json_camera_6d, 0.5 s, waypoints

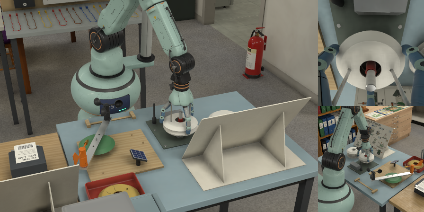R 86 62 1730, 0 87 49, 99 7 -13, 132, tips 0 -75 147, 63 36 147, -64 36 147. Base. Camera 979, 0 -87 -49
{"arm": {"position": [0.086, 0.062, 1.730], "rotation": [0.150, -0.482, 0.863, 0.989, 0.071, -0.132], "gripper": 0.132, "thumb": [0.000, -0.075, 0.147], "index": [0.063, 0.036, 0.147], "middle": [-0.064, 0.036, 0.147]}, "base": [0.000, 0.000, 0.000]}

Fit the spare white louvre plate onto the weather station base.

{"arm": {"position": [0.086, 0.062, 1.729], "rotation": [0.150, -0.482, 0.863, 0.989, 0.071, -0.132], "gripper": 0.142, "thumb": [0.000, -0.083, 0.147], "index": [0.071, 0.041, 0.147], "middle": [-0.071, 0.041, 0.147]}, "base": [0.000, 0.000, 0.000]}
